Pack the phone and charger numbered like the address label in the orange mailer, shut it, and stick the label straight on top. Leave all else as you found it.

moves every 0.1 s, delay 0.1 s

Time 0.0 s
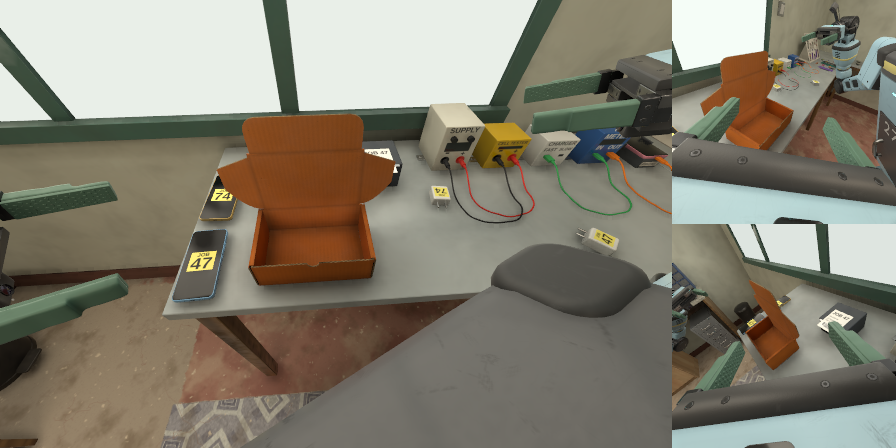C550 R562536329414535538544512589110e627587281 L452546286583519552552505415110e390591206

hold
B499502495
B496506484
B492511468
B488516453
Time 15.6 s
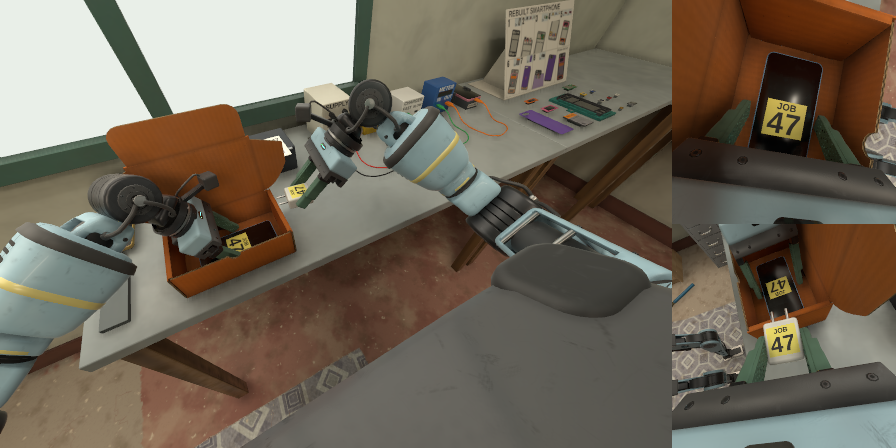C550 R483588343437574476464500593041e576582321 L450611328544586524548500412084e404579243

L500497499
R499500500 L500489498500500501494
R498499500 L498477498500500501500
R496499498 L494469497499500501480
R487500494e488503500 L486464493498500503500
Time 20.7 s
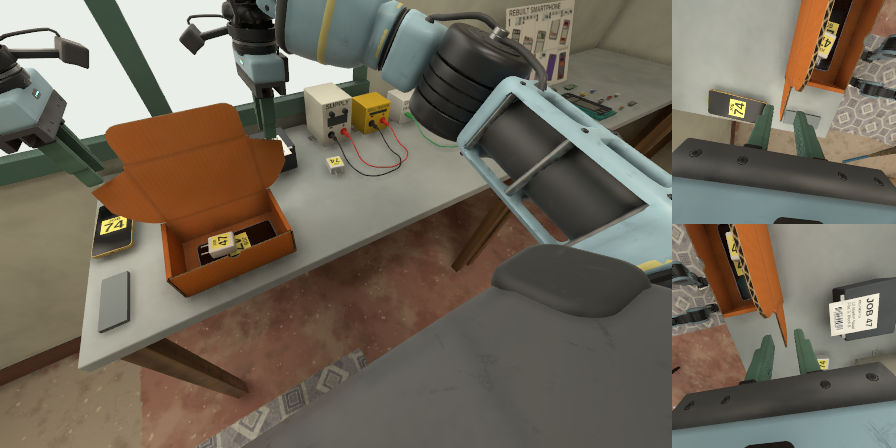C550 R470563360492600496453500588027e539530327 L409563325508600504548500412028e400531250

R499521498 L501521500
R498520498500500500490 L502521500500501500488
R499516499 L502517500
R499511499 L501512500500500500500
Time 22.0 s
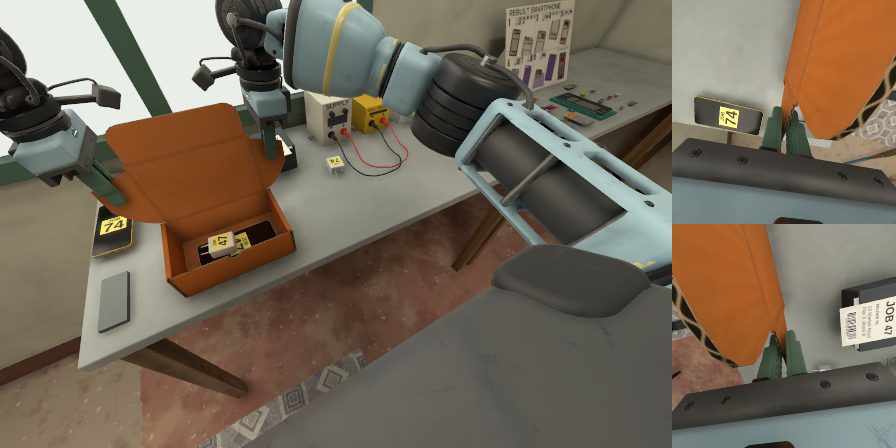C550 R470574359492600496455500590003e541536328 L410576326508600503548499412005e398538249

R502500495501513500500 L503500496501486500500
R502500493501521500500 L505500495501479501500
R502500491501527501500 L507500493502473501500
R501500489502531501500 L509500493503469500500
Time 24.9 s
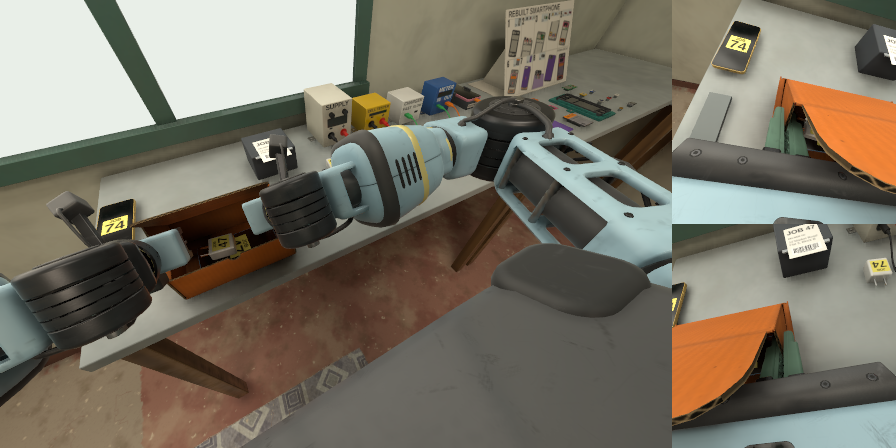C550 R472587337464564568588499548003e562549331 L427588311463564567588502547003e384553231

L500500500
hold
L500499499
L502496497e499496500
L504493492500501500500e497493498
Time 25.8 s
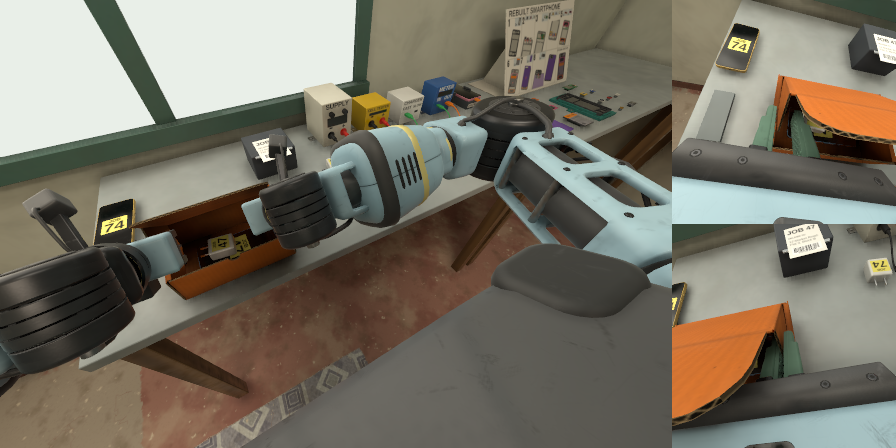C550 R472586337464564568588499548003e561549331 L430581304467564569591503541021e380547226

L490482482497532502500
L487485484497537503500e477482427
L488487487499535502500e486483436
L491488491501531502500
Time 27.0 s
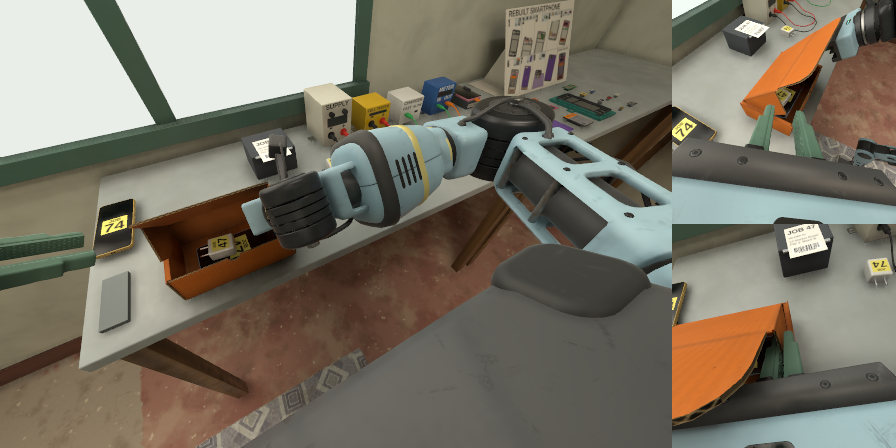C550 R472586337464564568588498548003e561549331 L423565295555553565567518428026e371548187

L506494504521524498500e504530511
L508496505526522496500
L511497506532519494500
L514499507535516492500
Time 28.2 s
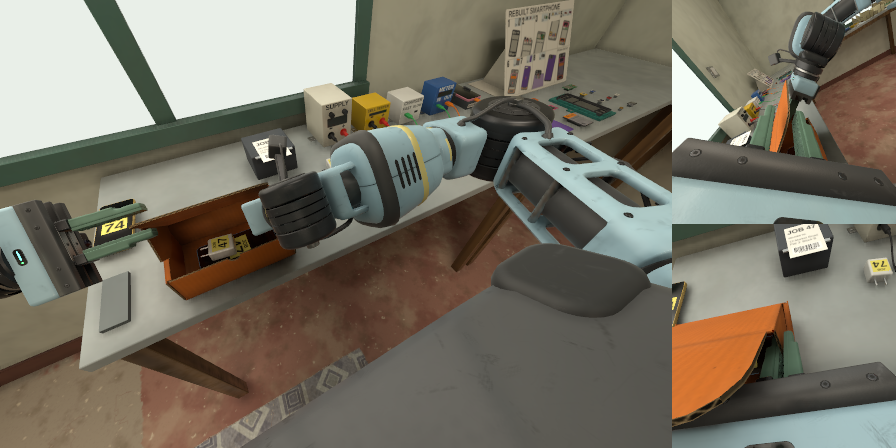C550 R472587337464564568588498548003e561549331 L441563304588500547535568435021e381578204

hold
L500501500500500501495
hold
L500500500500500500497
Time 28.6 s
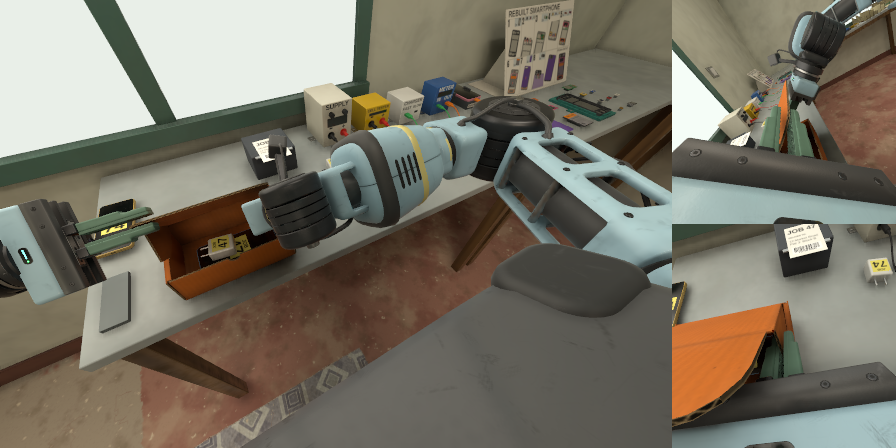C550 R472587337464564568588498548003e561549332 L441563304588500547535568435011e381578204

hold
L499500500500500500497
hold
hold
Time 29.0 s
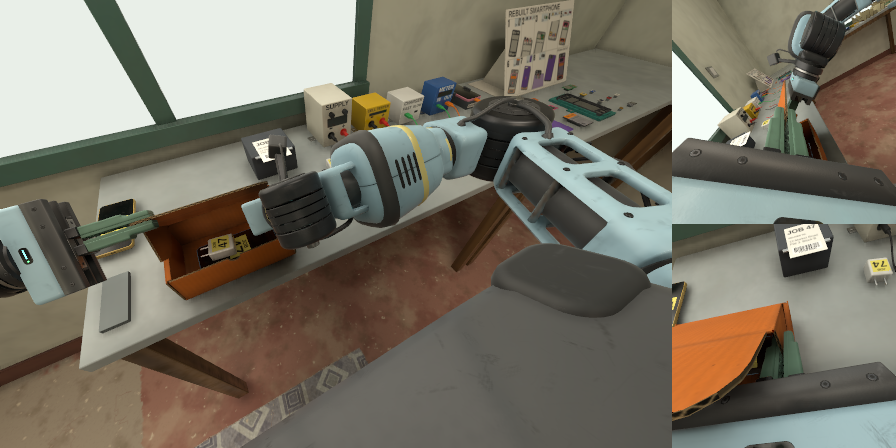C550 R472587337464564568588498548003e561549331 L441563304588500547534568435002e381578204

hold
R500502501499500500515
L499500500500500500505
hold
hold
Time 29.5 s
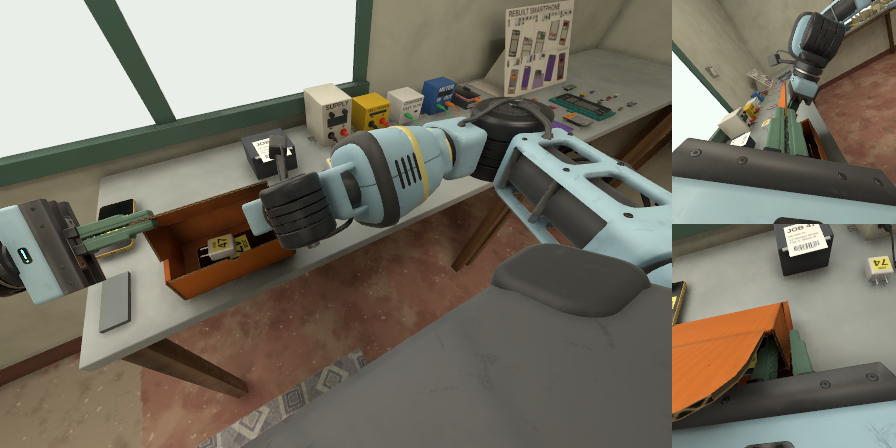C550 R472587337464564568588499548018e561550331 L441563304588500547534568436002e381578204

R501498498
R503494494
R507489489 L500501500501500500500
R512483484501500499500 L501502499503500501500
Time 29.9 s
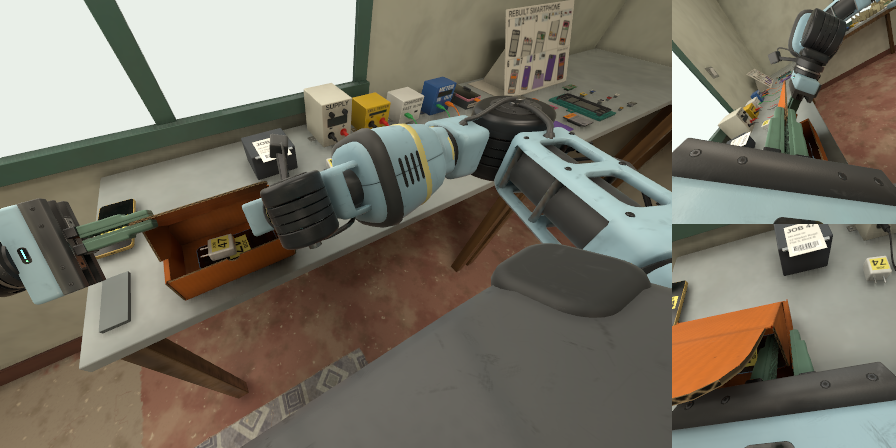C550 R473585334464564567588499548018e562549332 L441563304588500547534569436002e381578204

R518480483 L502505497508500504500
R525482489 L503509494515500508500e502507494
R531485501499500500514 L504512493522500512500e504511492
R532488514498500499500 L504514494527499514500e506515492
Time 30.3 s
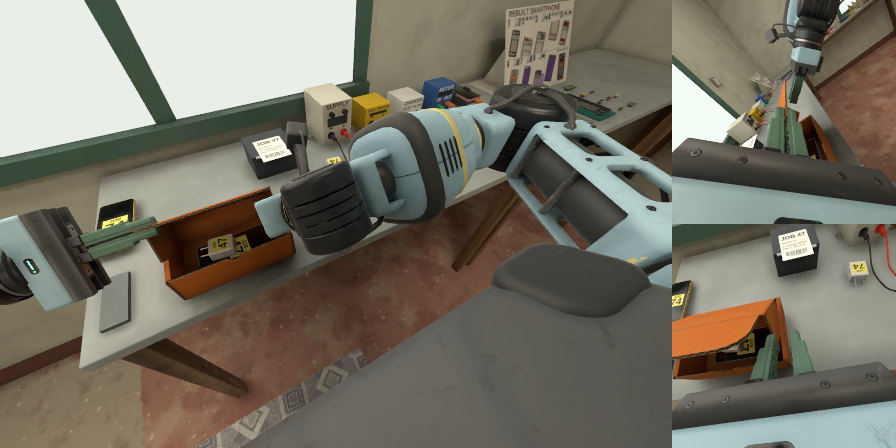C550 R484577330464564568588498548023e570545332 L442566302588500547525584452002e382581202

R522490525495500497528 L504516495529499515500e508517493
R504488534492500496500 L502515497530500516500
R485488537489501495530e495487501 L500514498530500516500
R470494534487501493500e471486503 L500515500530500516500
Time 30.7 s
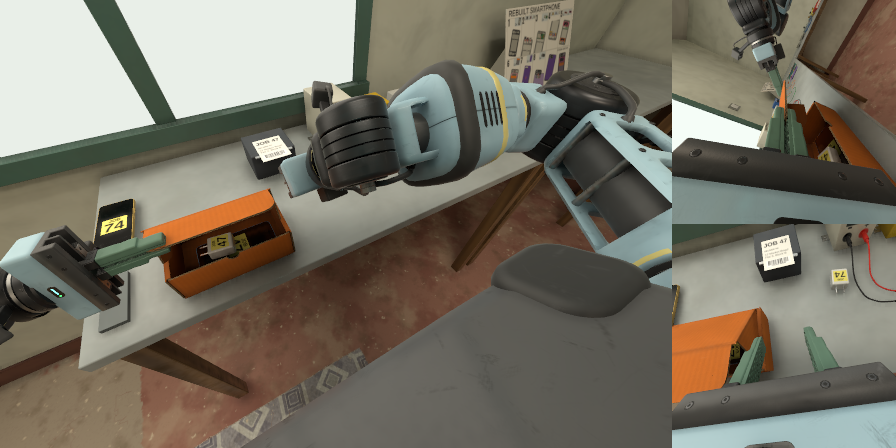C550 R487571343468573560588499548065e578540331 L443572300588500548504600492002e385588200

R458502527486501492534 L499514500527500514500e520525501
R451513520485501492500 L499510501521500511500e525531504
R448521512485500493515 L499507501511499506500e523527504
R447521506487500494500 L500499500499499499500
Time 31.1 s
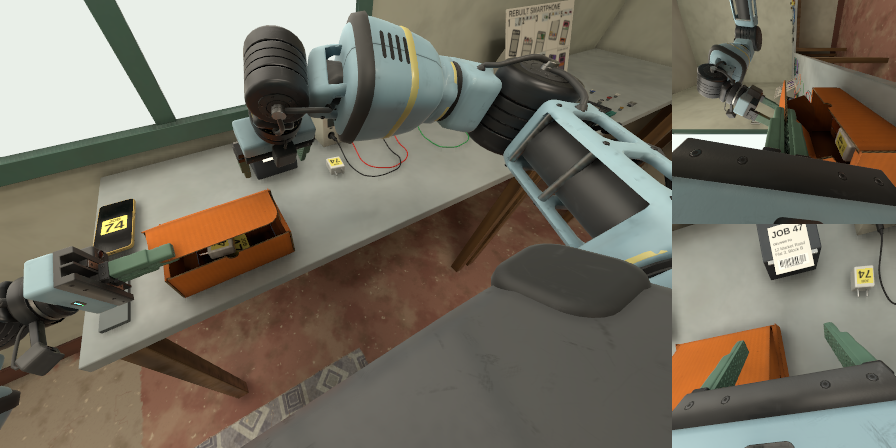C550 R467576353478588542588500547105e555539331 L443577300588501547488597521002e394599201

R450522500490501495505 L501494498487500493500
R453523494493501496500 L502492497477500487500
R457523490495500497500 L502492496470499483510
R461523488497500498500 L503493496466499482508
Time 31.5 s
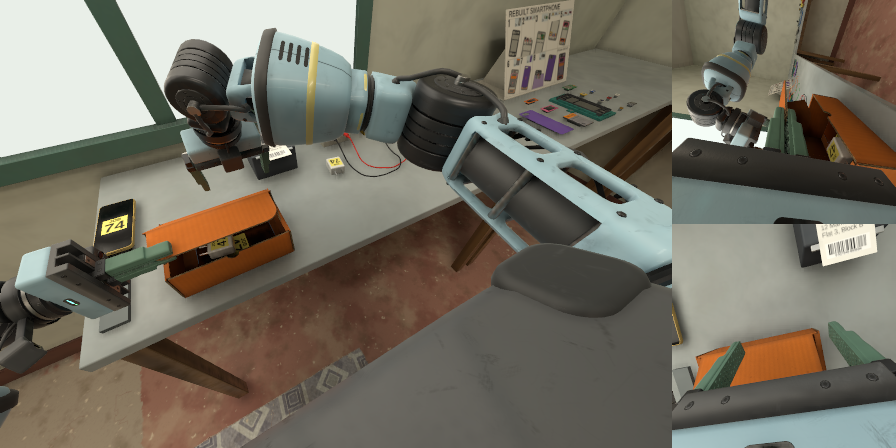C550 R449584352484594531589500546110e537541327 L444575300588500548501600497002e393597200

R469525489498500499500 L502493496465499481516
R480526489500500500500 L502494496465499481500
R490522491 L502495497464499482500e485481495
R497515492502500501500 L502495498464499483500e485479497
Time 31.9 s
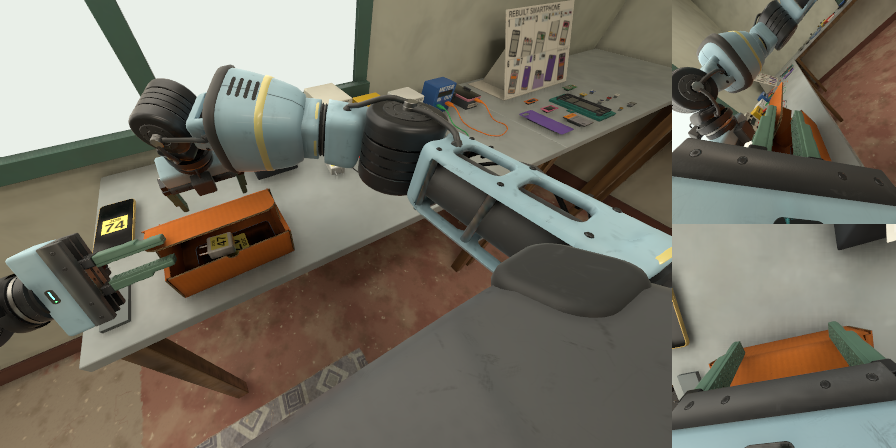C550 R438595347485595529589500546110e522547320 L445572298587502549531576442021e386589197

R500508495 L501496499467499484500e488481499
L501499500473499487500
L500504500484499494500
L500509500500499502500
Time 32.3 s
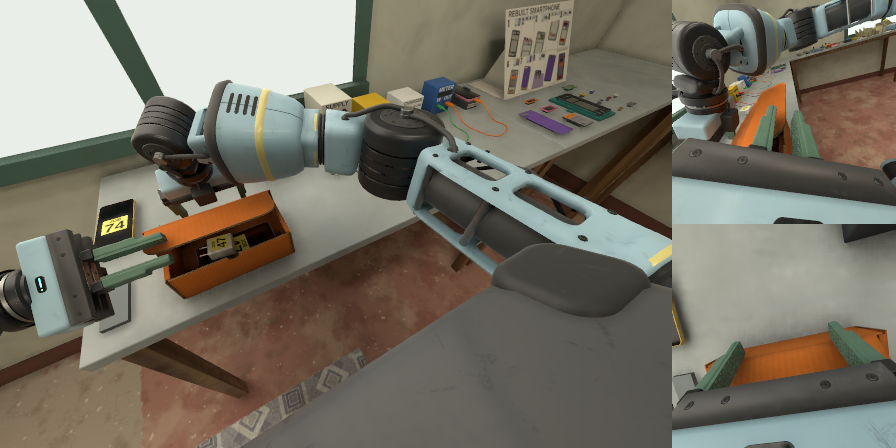C550 R437597346484594530588500547110e522548320 L445571298587505550543543421021e383584197

L499513501514499508500
L499516501523499513500
R500503499500500500500 L499517502528500515500
R500503499501500501500 L498517503529500516500
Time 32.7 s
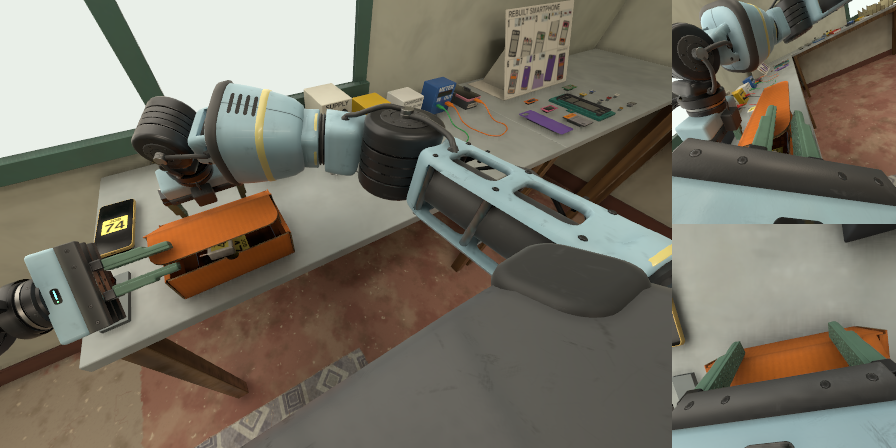C550 R437597346484594531588500547110e522548320 L445576298586505551536565433021e384587196

R500503499501500501500 L497517505527499515500
R501502499501500501500 L496516507522500514500
R501502499502500501500 L495516509515500512500
R500502498502500501500 L494515510505500510497
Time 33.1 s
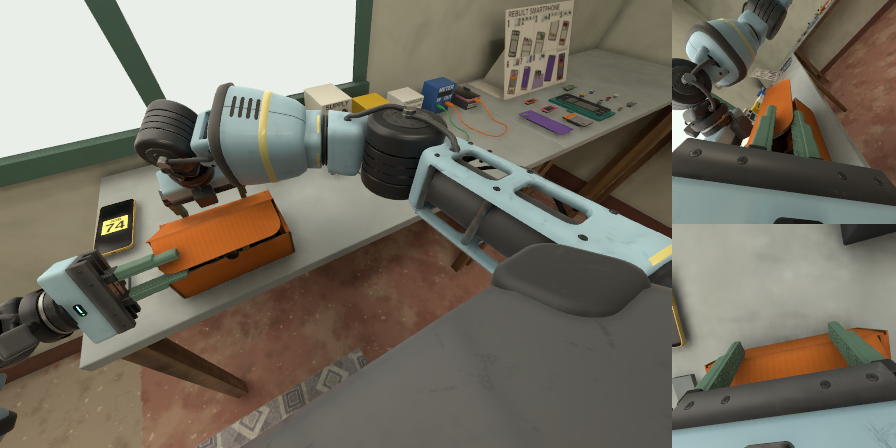C550 R437597347482592534589500546110e523548321 L444583300586504551517592464023e391596196

R500502497502499501500 L493513510496500508510
L493512511490499507504
L493511511487499506500
L496506507490499504500
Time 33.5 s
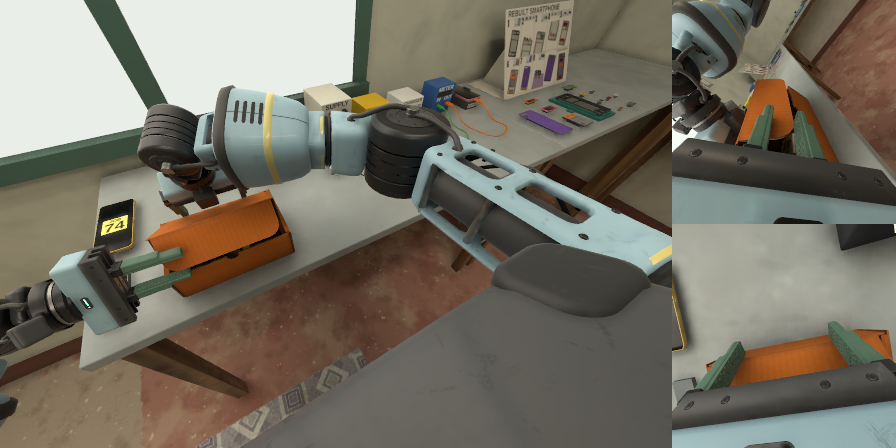C550 R437597347481591537589500546110e524548321 L442587302586516549508589456028e388592200

L497504505493498502500
hold
hold
hold
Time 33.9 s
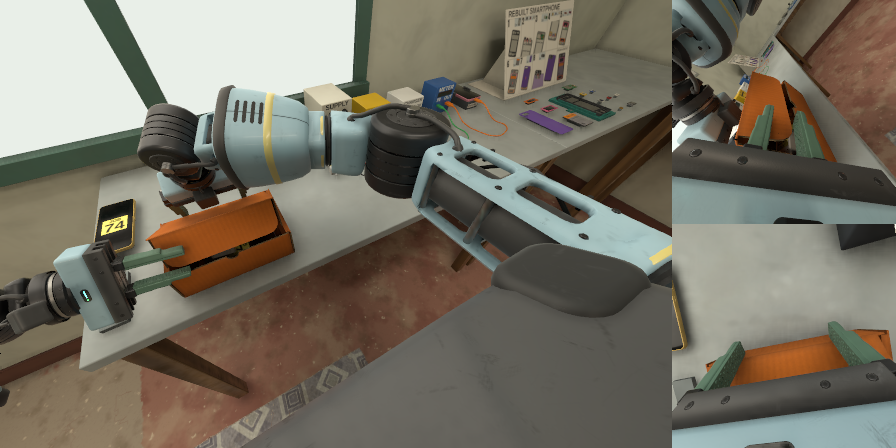C550 R437597347481591536589500546110e524548321 L442587303585520549507587451027e387590201

hold
R500503497500499500500 L498501504502500504483
R500503497501499500500 L497500507505499508473
R500503497503499501500 L496500509509498512500e495492502
R500503498505499502500 L495500510513496516500
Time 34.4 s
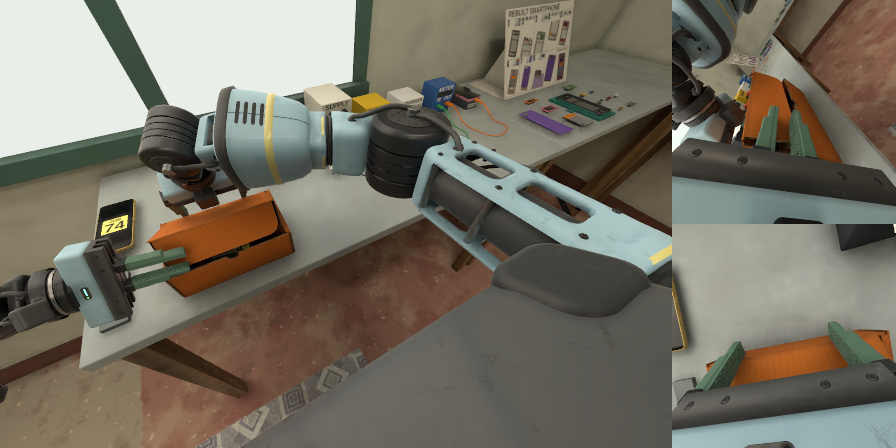C550 R437596347480590538589501546110e525548322 L441587304583524550501590456002e386588202

R500502498507499503500 L496502508517496517500
R500502498509499504500 L498504505519496517500
R500501498511499505500 L499508503519496515500
R500501498512499506500 L500508501518497513500
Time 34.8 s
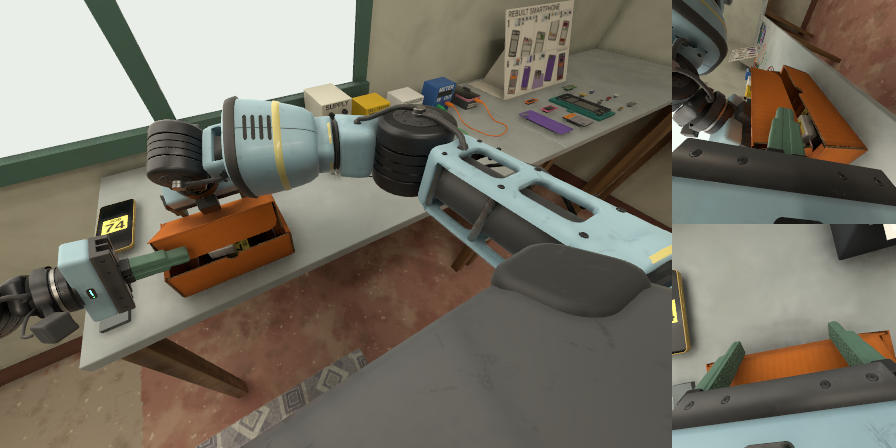C550 R437596347475584547589500546110e527548323 L441588306575529559483595475000e385588200

R500501498512499506500 L499507499514498510500
R500501499512499506500 L499505498509499506500
R500502499510499505500 L500503496503499502500
R500502499508499504500 L500499492498499501500
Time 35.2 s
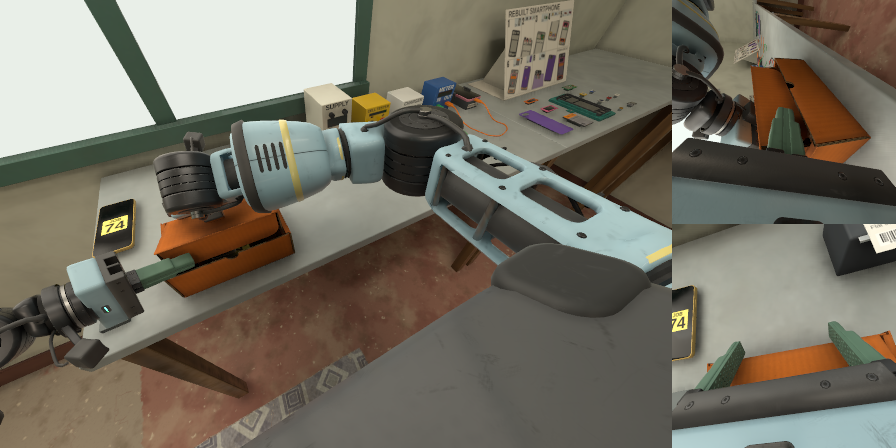C550 R437595347468572561589501546110e530550324 L441591305570527566469595494000e387591196

R500502499506499502500 L498493489492499501500
R500502499504499501500 L494487489488500501500
R500503499503499500500 L489482494484500501500
R501503499502500500500 L485481502481500502500
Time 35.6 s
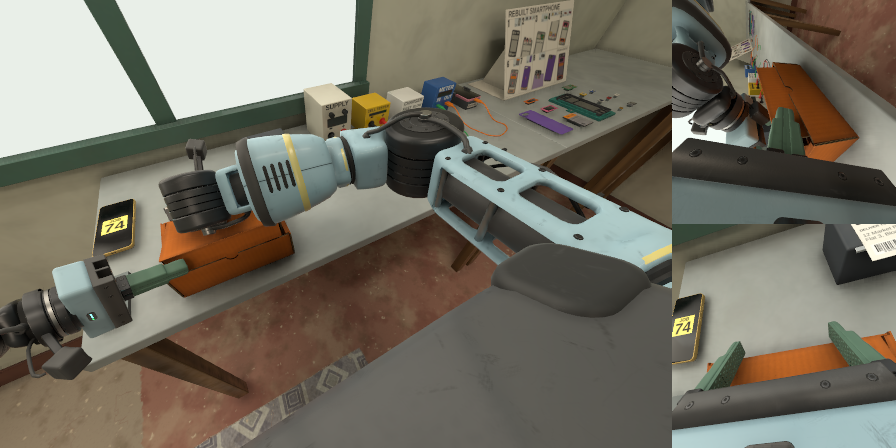C550 R437595347465565567589501546110e531551324 L440588301569537562468593481000e382583195

L485487514480501503500
L488496523481501503500
L495507523484501502500
L501516517488500502500
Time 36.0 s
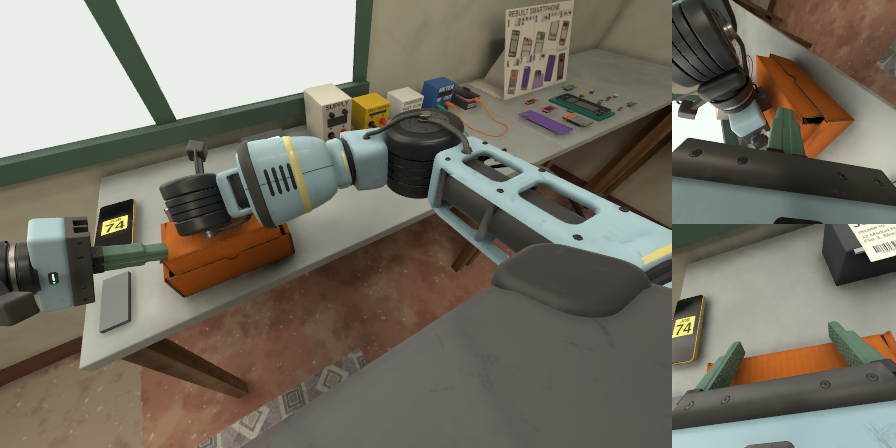C550 R437595347464564568589501546110e531551324 L434583306568553550465584458000e381576207

L505520507492500501500
L507520499495500501500
L506517496497500501500
R500503499500499499500 L505511497
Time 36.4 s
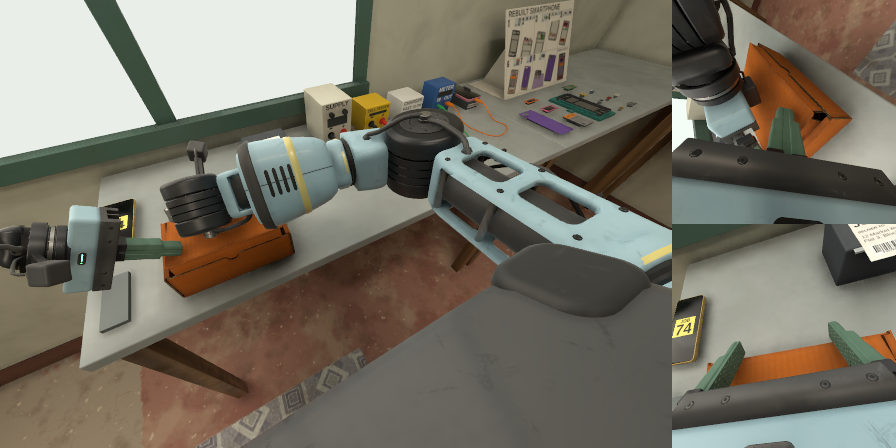C550 R437595347464564568589501546110e531551324 L435590310567561542464577447000e383576214

hold
L501502499
hold
hold
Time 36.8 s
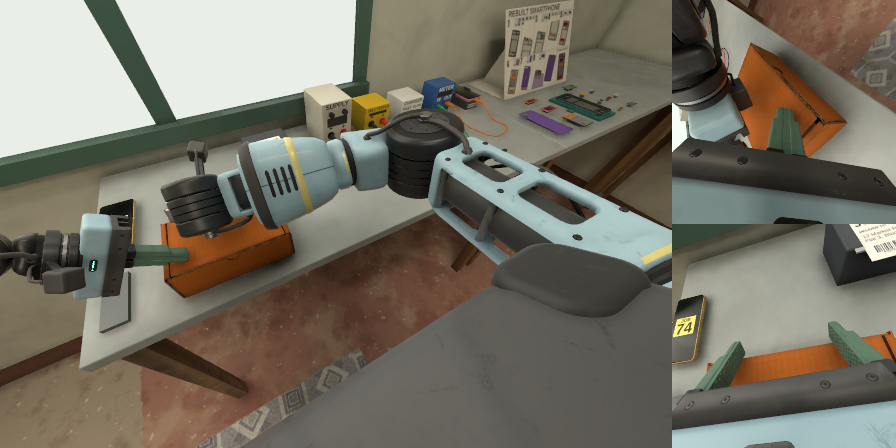C550 R437595347464564568589501546110e531551324 L437593309567562542463576447000e383577214

L501502500
L501503500
L500504500
L500504500
L500504500
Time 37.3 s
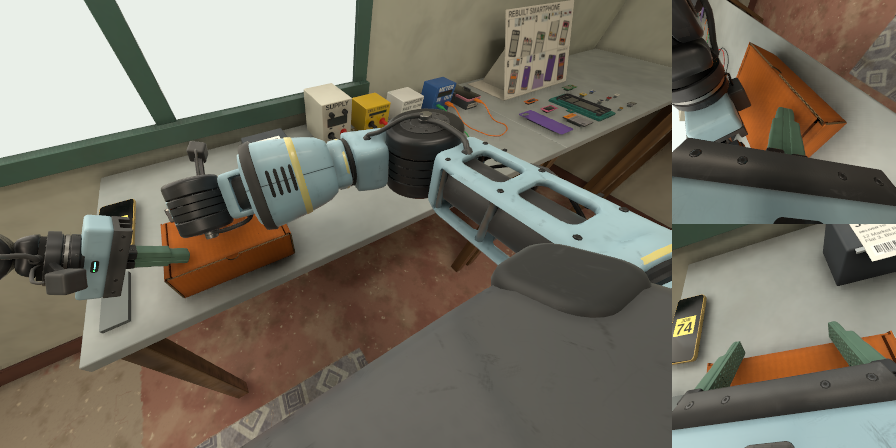C550 R437595347464564568589501546110e531551324 L437594309567562542463576447000e383578214

hold
L500504500
L500504500
hold
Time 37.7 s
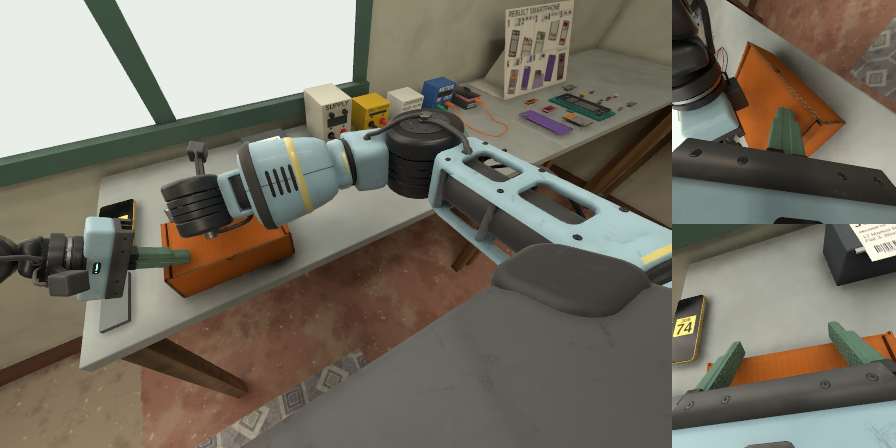C550 R437595347464564568589501546110e531551325 L437595309567562542463576447000e383578213

L500503500
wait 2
R501498499500500499477 L500504500
R502493499500499498468e500492501 L500505500
R504487501498494495500e506485504
R508484505496489491476 L500505500
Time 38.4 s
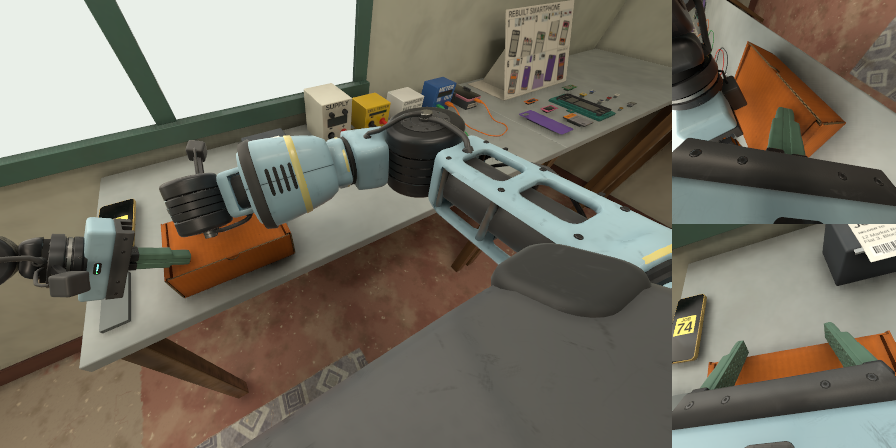C550 R437594347464564568588500547093e532550325 L437595309567561542463576447000e383578213

R512487510493483486500
R516490513491477482491 L500506500
R519491516490473479500
R519491517490472478494
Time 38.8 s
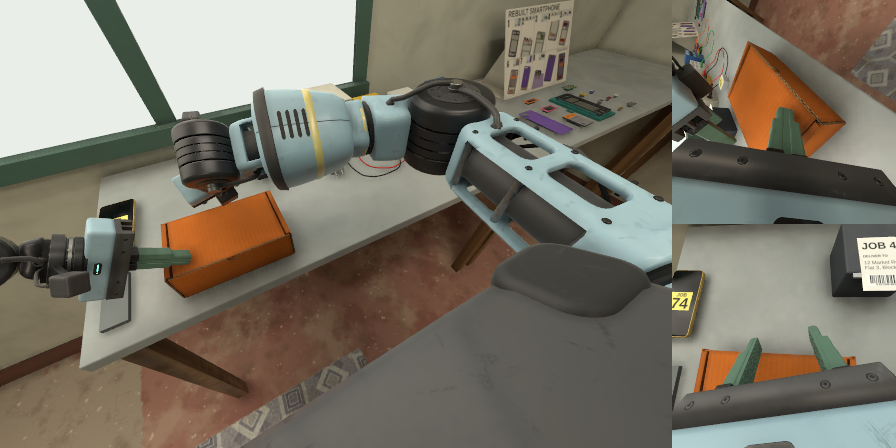C550 R443587351464580549569488571060e540540328 L436595309567561542463577447000e383578213

R520492517491472478500
R521493517493471480496
R520495520500471486500
R520498523509472493496
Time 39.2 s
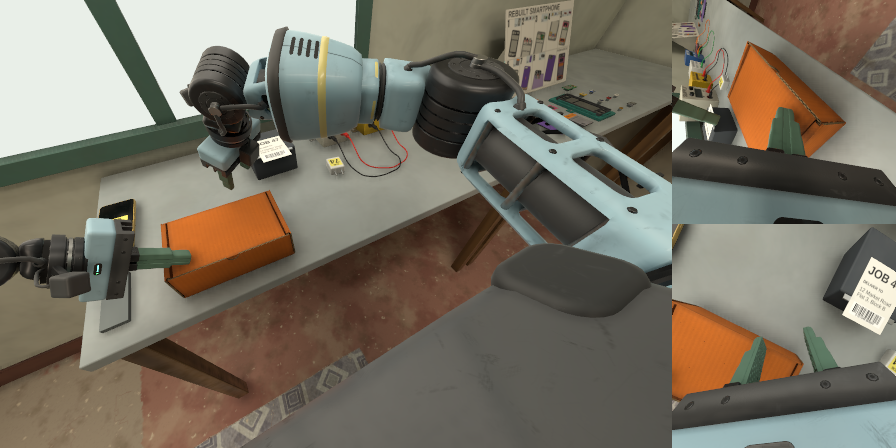C550 R452584359475593526529482594050e541536328 L437595309567561542464577447000e383578213

R519502525517473501500
R518504526521473508495
R517505526523474511500
R516504525524474512500
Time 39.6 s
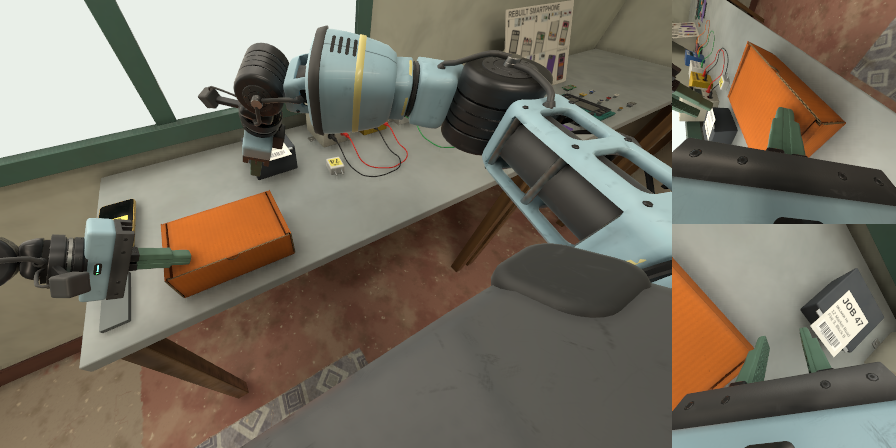C550 R460584368463586535496461592041e554538331 L437595309567561542464577447000e383578213

R515504523523474511500
R514503521520477510500
R511502515515483508500e527508497
R507501510510489505500
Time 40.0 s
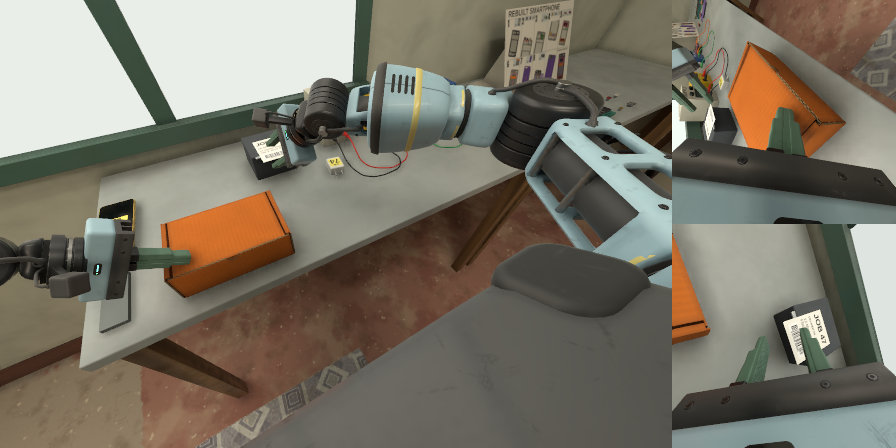C550 R467586378437565542474431567041e574545331 L436595309567561542464577447000e383578213

R502500505505494502500
hold
hold
hold
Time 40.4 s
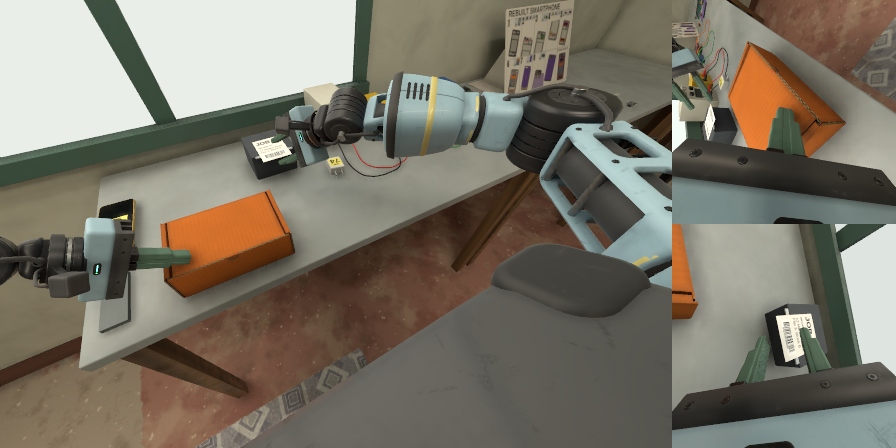C550 R469585380429558541470423557041e579546331 L437595309567561542464577447000e383578213

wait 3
R499501500
hold
hold
R500501501
hold
R499504503
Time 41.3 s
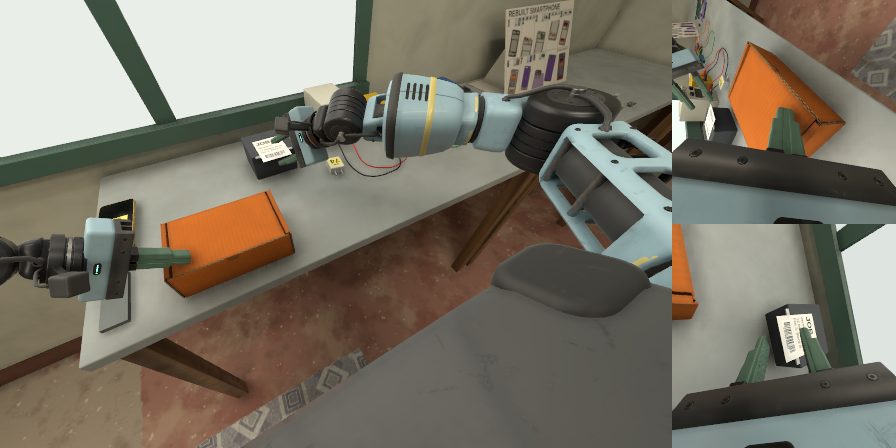C550 R469586380429558541470424557041e578546331 L437595309567561542464577447000e383578213

R499507507
R497510511
R496512514
R495510515500499501500
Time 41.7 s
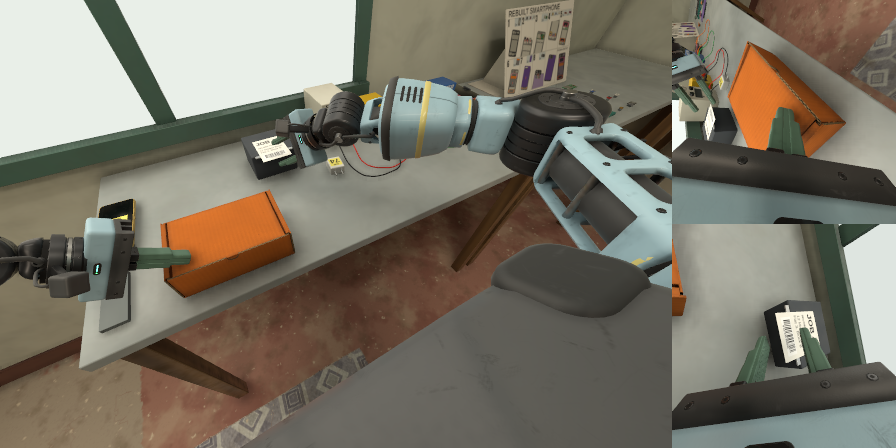C550 R468589384429558541470424557041e577547331 L437595309567561542464577447000e383578213

R494507513
R495503510
R497500506500500500473
R498497504
